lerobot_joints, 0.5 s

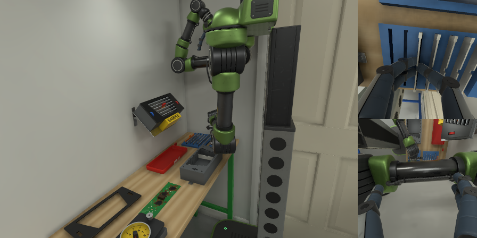R joints 2 80 130 1 111 -1, 253 -230 1513, 0 0 -100, 100 0 0, 126, tips 0 -75 146, 12 74 147, -12 74 147. L joints -70 5 95 19 -65 151, 215 -238 881, 0 0 -100, -12 -99 0, 0, tips 0 7 145, 12 -7 147, -12 -7 146. Torso joints 708. Base. Camera -54 969 1471, 40 -86 -31, -92 -40 -7
{"right_j1.pos": 1.9, "right_j2.pos": 79.7, "right_j3.pos": 129.8, "right_j4.pos": 1.3, "right_j5.pos": 110.6, "right_j6.pos": -1.0, "right_grip.pos": 100, "right_thumb_x.pos": 0.0, "right_thumb_y.pos": -74.9, "right_thumb_z.pos": 145.6, "right_index_x.pos": 11.5, "right_index_y.pos": 73.6, "right_index_z.pos": 146.7, "right_middle_x.pos": -11.5, "right_middle_y.pos": 73.6, "right_middle_z.pos": 146.7, "left_j1.pos": -70.0, "left_j2.pos": 4.9, "left_j3.pos": 95.5, "left_j4.pos": 18.6, "left_j5.pos": -64.8, "left_j6.pos": 150.8, "left_grip.pos": 0, "left_thumb_x.pos": 0.0, "left_thumb_y.pos": 6.6, "left_thumb_z.pos": 144.6, "left_index_x.pos": 11.5, "left_index_y.pos": -7.1, "left_index_z.pos": 146.6, "left_middle_x.pos": -11.5, "left_middle_y.pos": -7.3, "left_middle_z.pos": 146.0, "t1.pos": 708.5, "forward.pos": 0.0, "left.pos": 0.0, "turn_left.pos": 0.0}

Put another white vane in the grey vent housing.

{"right_j1.pos": 1.8, "right_j2.pos": 79.7, "right_j3.pos": 129.8, "right_j4.pos": 1.2, "right_j5.pos": 110.6, "right_j6.pos": -0.9, "right_grip.pos": 100, "right_thumb_x.pos": 0.0, "right_thumb_y.pos": -74.8, "right_thumb_z.pos": 145.6, "right_index_x.pos": 11.5, "right_index_y.pos": 73.6, "right_index_z.pos": 146.8, "right_middle_x.pos": -11.5, "right_middle_y.pos": 73.6, "right_middle_z.pos": 146.8, "left_j1.pos": -68.3, "left_j2.pos": 2.1, "left_j3.pos": 106.4, "left_j4.pos": 18.6, "left_j5.pos": -73.0, "left_j6.pos": 151.9, "left_grip.pos": 0, "left_thumb_x.pos": 0.0, "left_thumb_y.pos": -8.2, "left_thumb_z.pos": 136.9, "left_index_x.pos": 11.5, "left_index_y.pos": 6.7, "left_index_z.pos": 140.6, "left_middle_x.pos": -11.5, "left_middle_y.pos": 4.4, "left_middle_z.pos": 140.3, "t1.pos": 708.5, "forward.pos": 0.0, "left.pos": 0.0, "turn_left.pos": 0.0}
